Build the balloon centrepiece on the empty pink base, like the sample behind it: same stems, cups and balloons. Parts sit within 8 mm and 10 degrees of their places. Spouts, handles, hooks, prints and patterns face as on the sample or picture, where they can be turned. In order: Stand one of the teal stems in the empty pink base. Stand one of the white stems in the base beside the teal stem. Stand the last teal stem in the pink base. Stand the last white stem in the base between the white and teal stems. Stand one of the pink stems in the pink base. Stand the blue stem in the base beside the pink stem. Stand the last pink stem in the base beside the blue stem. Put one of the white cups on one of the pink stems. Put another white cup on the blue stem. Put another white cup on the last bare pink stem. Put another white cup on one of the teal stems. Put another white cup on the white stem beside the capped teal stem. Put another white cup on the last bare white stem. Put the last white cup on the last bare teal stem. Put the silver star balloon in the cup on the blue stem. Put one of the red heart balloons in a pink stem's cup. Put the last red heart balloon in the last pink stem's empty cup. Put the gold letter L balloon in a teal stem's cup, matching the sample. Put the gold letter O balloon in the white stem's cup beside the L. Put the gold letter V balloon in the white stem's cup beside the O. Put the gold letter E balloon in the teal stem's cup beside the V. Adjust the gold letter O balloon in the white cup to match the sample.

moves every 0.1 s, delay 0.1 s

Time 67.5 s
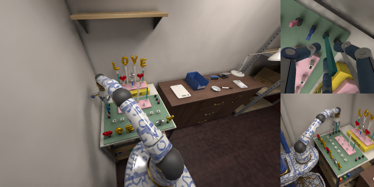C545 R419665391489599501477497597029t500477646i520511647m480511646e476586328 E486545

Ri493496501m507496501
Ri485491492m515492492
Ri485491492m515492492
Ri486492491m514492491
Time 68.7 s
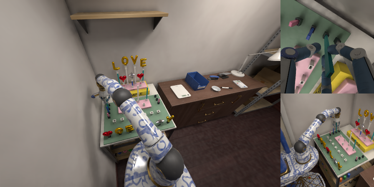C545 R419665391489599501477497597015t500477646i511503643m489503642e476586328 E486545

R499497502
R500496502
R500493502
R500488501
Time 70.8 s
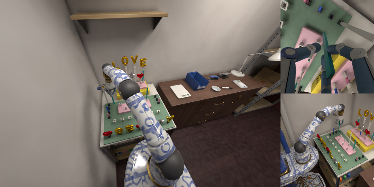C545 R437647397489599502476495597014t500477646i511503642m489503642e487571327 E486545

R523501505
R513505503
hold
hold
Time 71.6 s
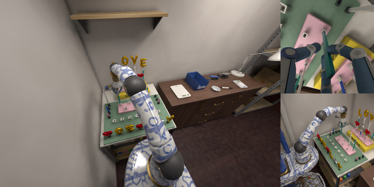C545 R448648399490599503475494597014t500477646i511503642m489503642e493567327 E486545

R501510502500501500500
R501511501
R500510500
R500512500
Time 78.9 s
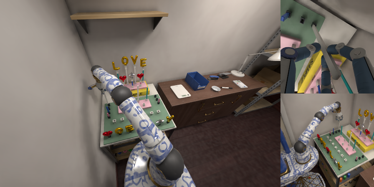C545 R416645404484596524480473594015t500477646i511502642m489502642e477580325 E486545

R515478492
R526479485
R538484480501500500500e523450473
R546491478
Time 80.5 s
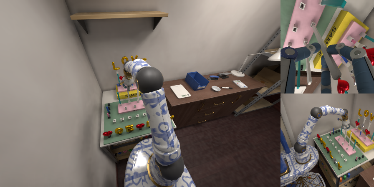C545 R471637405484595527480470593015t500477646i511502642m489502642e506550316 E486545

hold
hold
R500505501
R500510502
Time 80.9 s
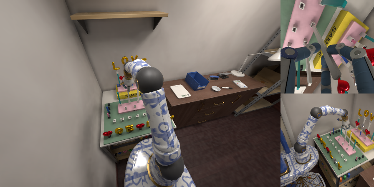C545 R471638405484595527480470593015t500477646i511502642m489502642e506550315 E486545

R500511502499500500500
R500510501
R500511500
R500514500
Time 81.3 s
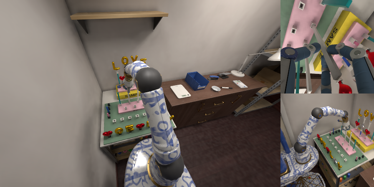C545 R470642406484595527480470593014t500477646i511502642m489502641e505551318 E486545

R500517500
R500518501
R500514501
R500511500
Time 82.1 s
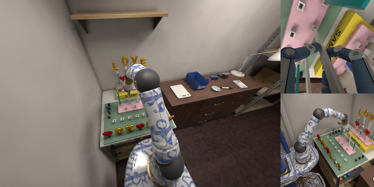C545 R470651406484595527480470593007t500477646i506502639m494502638e504554321 E486545

R500500500
Rt500501500i498502500m501503501
R500499500t500498500i517511507m483511508
Rt500497500i517511507m483511508
R500498500t500498500
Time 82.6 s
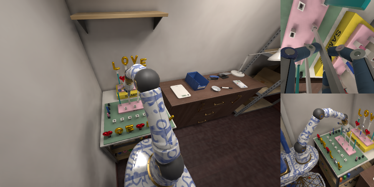C545 R470651406484595527480470593020t500476646i513507644m487507643e504554320 E486545

hold
R501495498
R501492495499499500500m500501500
R502489492m501500500
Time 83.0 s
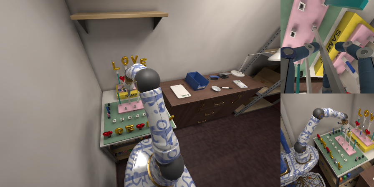C545 R471650405484595526480471593035t500474646i522513647m478513647e505554320 E486545

R502487492499499500500
R502487492499499500500
R502490493498499500500
R501493496m499500500
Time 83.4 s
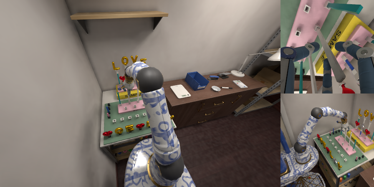C545 R471645402483595525478472593035t500474646i522513647m478513647e506550317 E486545

hold
hold
hold
Ri493496501m507496501
Ri485492493m515491493
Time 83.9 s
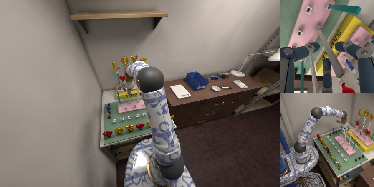C545 R471643401483596524478473594035t500474646i522513647m478513647e507550316 E486545

Ri485492493m515491493
Ri485492492m515492492
Ri486493491m514493491
Ri485495491m515495491
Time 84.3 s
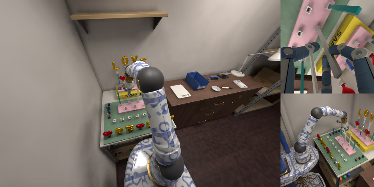C545 R472644401483596524478473594018t500474646i512505643m488505643e507550316 E486545

hold
Ri486498492m514499492
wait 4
R500498499
hold
hold
R500498502499500500500
R499498505497500500500
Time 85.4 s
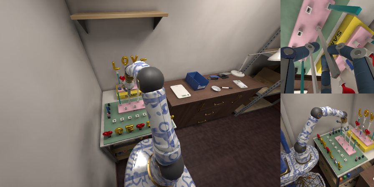C545 R471644401483596524478473594017t500475646i511502642m488502642e507550316 E486545

R499498506496500499500
R499499506496500499500
R499502505497500500500
R500505504498500500500
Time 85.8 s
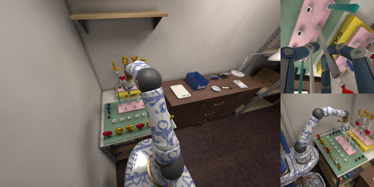C545 R471643403484597519477477595016t500475646i511502642m488502642e506553319 E486545

R500510502
R500515501
R500518501
R500517501
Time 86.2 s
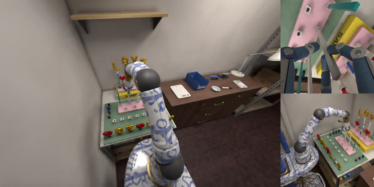C545 R471646405484597517477479595016t500475646i511501641m489502641e505555322 E486545

hold
hold
R500505499
hold
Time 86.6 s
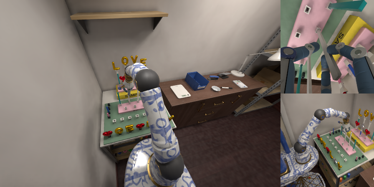C545 R471649405484597517478479595016t500475646i512501641m489502640e505556323 E486545

hold
R501506500
R501507500
hold
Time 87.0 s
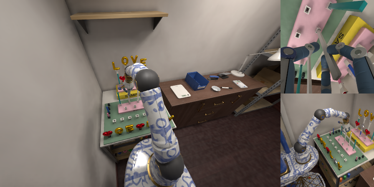C545 R471650405484597518478479595016t500475646i512501641m489502640e505556323 E486545

hold
R500505499i493499497m507499497
R500503499i499500500m500500501
R500501500t500499500i500501500m499500500
R500500500t500498500i501501500m499501500
R501498500t500497500i501501500m499502500
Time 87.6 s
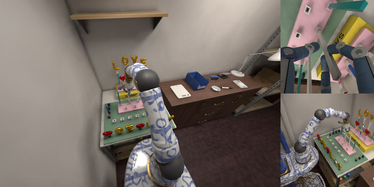C545 R471650405484597517477480595018t500474646i513501641m487502641e505556323 E486545

R501495500t500497500i502502500m498502500
R500488500t500499500
R500480500
R500474499t500501500i504504502m496504502
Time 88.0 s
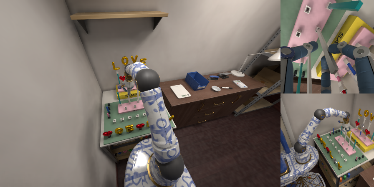C545 R471646405485597517477480595023t500471646i515503641m486504641e505555322 E486545

R500471499i506507504m494506504
R500469500i507508504m493507504
R498470498499500500500i505506503m494506503
R488477490498500499500i504504502m496504502
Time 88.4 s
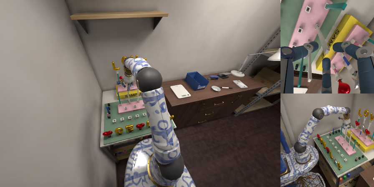C545 R471633405485597517478480595033t500472646i521510645m480510644e506552319 E486545

R477488481497500499500m497503502
R470507475497500499500i502502501
R468525474497500499500
R468533474497500499500
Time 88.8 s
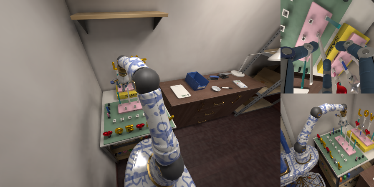C545 R460632396486598513477484596039t500472647i524513646m476513646e503551316 E486545

R469535473
R469535473498499500500
R469534474498499500500
R469535475498500500500
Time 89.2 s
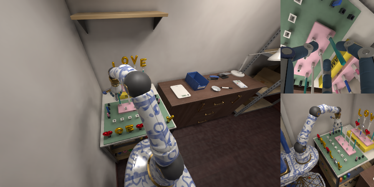C545 R447647384487599510477487596039t500472647i524514646m476514647e496553314 E486545

R469535474498500500500
R469535473497500499500
R470534474
R474531478499500500500
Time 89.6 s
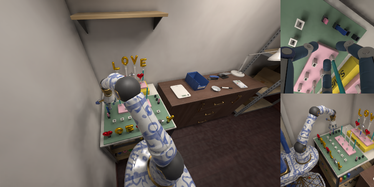C545 R433663373488599506477491597039t500472647i524514646m476514647e487558314 E486545

R480527483499500500500
R488520490
R494514495499500501500
R498507497
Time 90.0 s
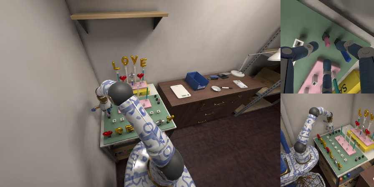C545 R426673366488599505477492597039t500472647i524514646m476514647e480564314 E486545

R500502499499500500500
hold
hold
hold
hold
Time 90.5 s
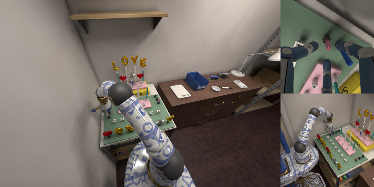C545 R425675366488599504477493597039t500472647i524514646m476514647e479565315 E486545

R500507501t500505500i496498500m504498500
R500514501t500507498i492496497m508495497
R500517501t500501500i499499500m502499500
R500517500t500503499i496498499m504498499
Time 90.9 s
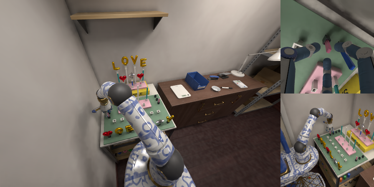C545 R425679366488599504477494597029t500477646i520511645m481511645e478567316 E486545

R500514500t500510496i488493494m512493494
R500511500t500501500i499500500m501499500
Rt500505498i493496497m508496497
Rt500494503i507504504m492505504
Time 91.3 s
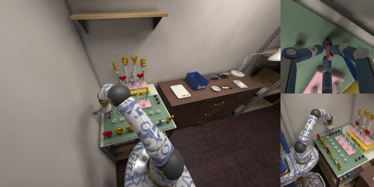C545 R425684366488599504477493597016t500483644i514508643m487507643e477570318 E486545

Rm494504503
Rm493504503
hold
hold
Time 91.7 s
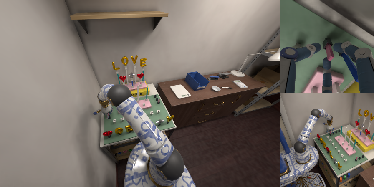C545 R425684366488599504477493597029t500477646i519511646m481511646e477570318 E486545

R501501500
hold
R500500500
hold
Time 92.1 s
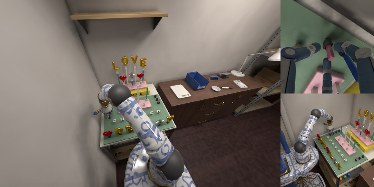C545 R425684366488599504477493597030t500477647i520511647m480511647e477571318 E486545

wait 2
Ri491495500m509495500
Ri485492493m515492493
Ri485492492m515491492
Ri486492491m514492491
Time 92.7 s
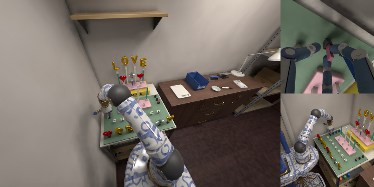C545 R425684366488599504477493597018t500477647i512506644m488506645e477571318 E486545

Ri485493491m515493491
Ri485495491m515495491
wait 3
R501491498
R501481499
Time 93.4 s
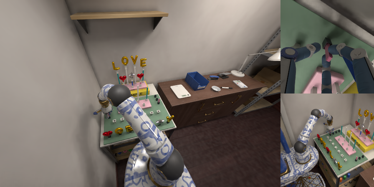C545 R425685366488599504477493597016t500477647i512504643m489504643e477571318 E486545

R502473499
R506471502
R519476511
R533483519
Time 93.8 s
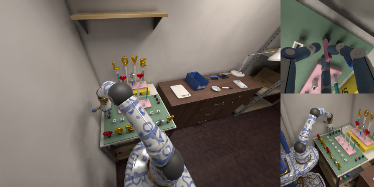C545 R426675367488599504477493597015t500477647i511502642m489502643e480565316 E486545

R542487524
R545489525
R545489526
R544490525
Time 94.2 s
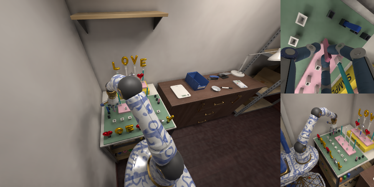C545 R443668376488599504477493597015t500477647i511502642m489502643e490560319 E486545

R539493522
R532497518
R522501513500499499500
R512505507
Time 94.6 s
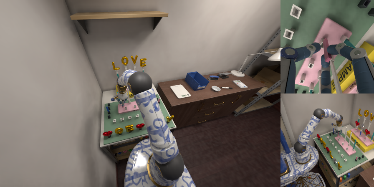C545 R460665386488599504477493597015t500477647i511502642m489502643e499558322 E486545

R505504502
hold
R500500500
hold
